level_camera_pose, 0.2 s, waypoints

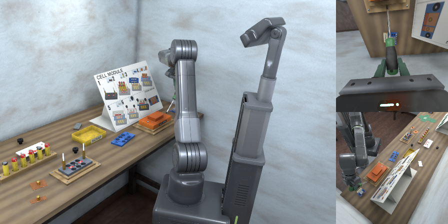R 117 619 1696, 16 96 23, -83 0 56, 33. Base. Camera 1587, 3 41 91, 100 -8 0
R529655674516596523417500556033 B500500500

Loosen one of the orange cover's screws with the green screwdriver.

R524650669515596523417500556027
